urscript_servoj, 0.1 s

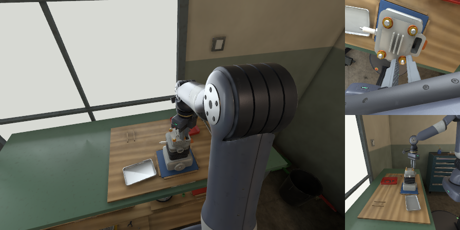R joints 4 23 91 0 66 142, 468 -28 235, -1 0 -100, 56 -83 -1, 18. Torso joints 543. Base. Camera 23 133 757, 73 -18 -65, -24 -97 0
servoj([0.0684, 0.4096, 1.5866, -0.0009, 1.1588, 2.4787])
rq_move(213)
set_torso([0.543])
set_base([0.000, 0.000, 0.0000])

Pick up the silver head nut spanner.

servoj([0.0796, 0.3985, 1.5523, -0.0018, 1.1999, 2.4809])
set_base([0.000, 0.000, -0.0001])
